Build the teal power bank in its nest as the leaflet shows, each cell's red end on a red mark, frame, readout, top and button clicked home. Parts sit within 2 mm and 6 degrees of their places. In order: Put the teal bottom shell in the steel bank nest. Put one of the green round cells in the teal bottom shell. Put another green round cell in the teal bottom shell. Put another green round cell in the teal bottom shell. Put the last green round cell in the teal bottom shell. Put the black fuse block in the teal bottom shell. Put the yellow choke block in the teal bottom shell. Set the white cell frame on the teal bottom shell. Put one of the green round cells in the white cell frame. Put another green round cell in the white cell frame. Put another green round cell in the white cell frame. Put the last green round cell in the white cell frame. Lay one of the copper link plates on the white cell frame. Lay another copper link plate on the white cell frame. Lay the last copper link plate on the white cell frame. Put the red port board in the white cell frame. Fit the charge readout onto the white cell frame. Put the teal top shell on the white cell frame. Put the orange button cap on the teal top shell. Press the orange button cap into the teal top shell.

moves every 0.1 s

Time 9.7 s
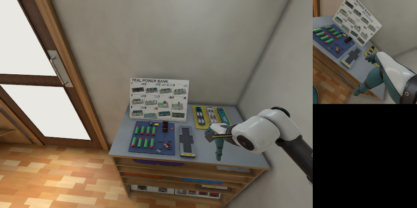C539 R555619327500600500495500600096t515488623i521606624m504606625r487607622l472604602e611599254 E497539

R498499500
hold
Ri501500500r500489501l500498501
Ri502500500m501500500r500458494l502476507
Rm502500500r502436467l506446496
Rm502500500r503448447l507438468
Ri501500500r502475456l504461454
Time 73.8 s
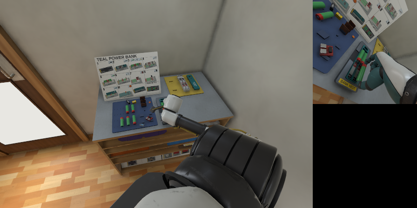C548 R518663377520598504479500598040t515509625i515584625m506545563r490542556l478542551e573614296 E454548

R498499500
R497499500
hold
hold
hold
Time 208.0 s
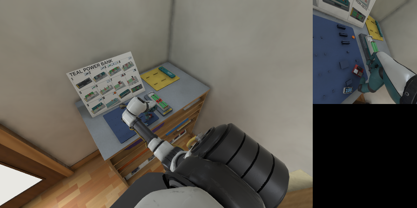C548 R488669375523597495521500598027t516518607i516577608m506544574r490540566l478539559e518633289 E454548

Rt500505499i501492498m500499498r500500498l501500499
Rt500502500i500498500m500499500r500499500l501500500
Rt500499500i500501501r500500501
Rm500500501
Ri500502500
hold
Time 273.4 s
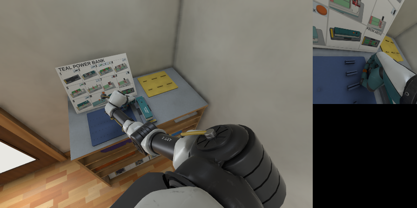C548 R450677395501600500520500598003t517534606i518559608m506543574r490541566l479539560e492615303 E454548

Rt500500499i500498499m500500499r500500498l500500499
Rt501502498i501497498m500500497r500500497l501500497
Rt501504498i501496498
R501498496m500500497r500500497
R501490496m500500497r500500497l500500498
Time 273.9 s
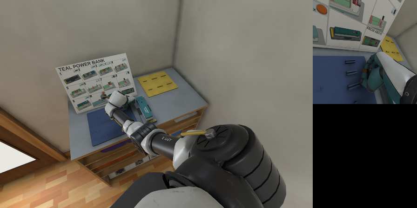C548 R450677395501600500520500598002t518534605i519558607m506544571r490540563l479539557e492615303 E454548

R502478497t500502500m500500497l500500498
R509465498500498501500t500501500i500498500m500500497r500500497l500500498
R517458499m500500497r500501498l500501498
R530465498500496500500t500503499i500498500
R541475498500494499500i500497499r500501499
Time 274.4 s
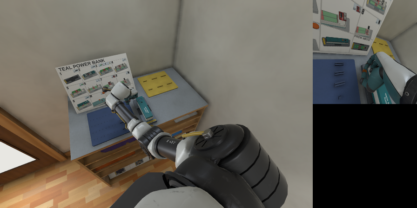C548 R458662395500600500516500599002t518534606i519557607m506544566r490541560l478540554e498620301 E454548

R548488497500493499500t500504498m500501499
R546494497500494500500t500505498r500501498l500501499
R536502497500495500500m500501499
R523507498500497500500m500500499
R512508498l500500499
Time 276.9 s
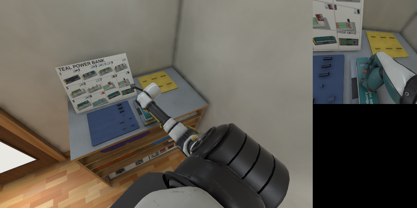C548 R474664394464593493506510599003t517533607i519558607m506544565r490542558l478541552e535626302 E454548

Rt500493500i499508500m500500502r500500502l500500502
Ri499509500m500499505r500500503l501499504
Rt500498500i499509501m500499507r500499504l500499503
Rm500500506r500500504l501498505
Rt500501500m500500504r500500502l501498503
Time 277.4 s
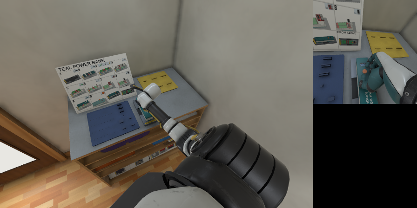C548 R474664394464593493506510599013t517528607i518567607m506543572r490542562l478539557e535626302 E454548

Rm500500503r500500502l501499503
R501498499i499502502r499500502
R501495499
R500492498501500496500i499501502r500500502
R500491498502500490500i500499500r500499501
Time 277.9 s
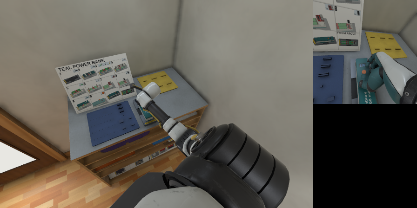C548 R474663393467594493507509599013t517528607i517569609m506543574r490541565l479539559e535626302 E454548

R499492497503500485500i500497499
R499495497504501482500r500499501
R498497497504500481500i500498499
R499498497503500482500
R499497498503500486500i500499500
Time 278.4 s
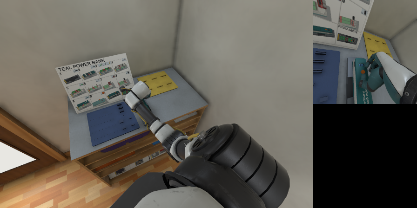C548 R475661393493600498508502600012t517528607i517566608m506543574r490540566l479539559e521626300 E454548

hold
R501499498
hold
hold
R502501507503500499500
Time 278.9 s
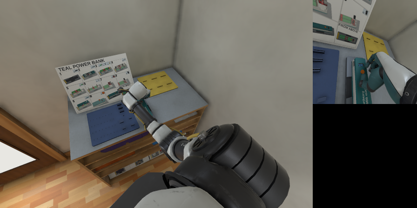C548 R475661393500600500508500600011t517528607i517566608m506543574r490540566l479539559e518626300 E454548

R502502514505500499500
R502503512505500500500
R501504504
R501506499501500500500
R501506498
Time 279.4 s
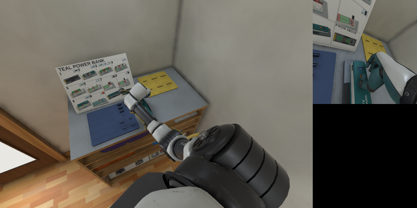C548 R475663398500600505508495600011t517528606i517566608m506543574r490540566l479539559e518626301 E454548

R501507498
R501508498
R501508498
R501506498
R502502498t501500502
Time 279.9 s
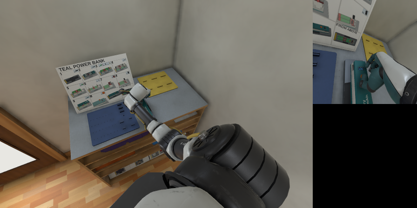C548 R475664399500600505508495600011t516529605i517566608m506543574r490540566l479539559e518626302 E454548

R502496498
R502490498t502499503
R501484498
R501481497t501500500
R500482497t499500499
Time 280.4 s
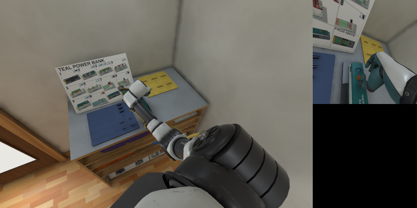C548 R476658398500600505508495600012t518528608i517566608m506543574r490540566l479539559e518625302 E454548

R500489498
Rt499500499
R501499498
hold
hold
R501486498t499490501i499512500
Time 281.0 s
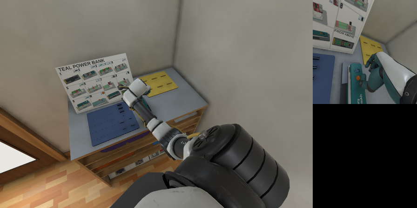C548 R475657398500600505508495600012t517528606i517566608m506543574r490540566l479539559e518625302 E454548

R501472497t498489501
R502460494t498490501
R504460488t499496499
R507472483t500498499
R508489480
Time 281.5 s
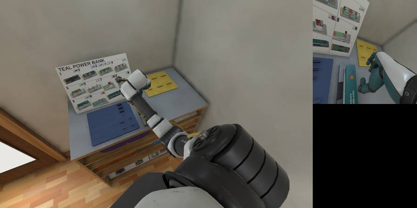C548 R477641395500600506508494599029t516517607i516578608m506543574r490540566l479539559e520624304 E454548

R506500485
hold
hold
hold
hold
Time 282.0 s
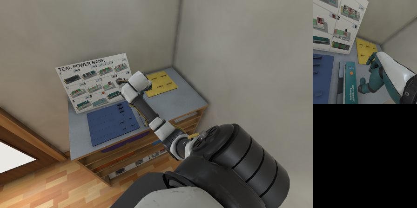C548 R478642391500600505508495600029t516516607i516578608m506543574r490540566l479539559e521626302 E454548

hold
hold
hold
hold
hold
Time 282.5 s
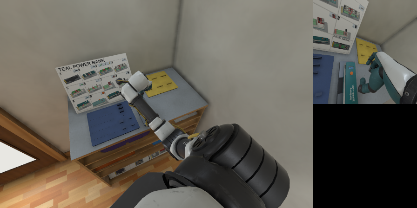C548 R478642391500600505508495600029t516516607i516578608m506543574r490540566l479539559e521626302 E454548

hold
hold
hold
hold
hold
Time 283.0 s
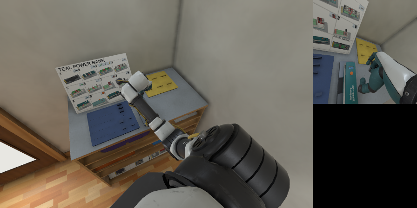C548 R478642391500600505508495600029t516516607i516578608m506543574r490540566l479539559e521626302 E454548

done
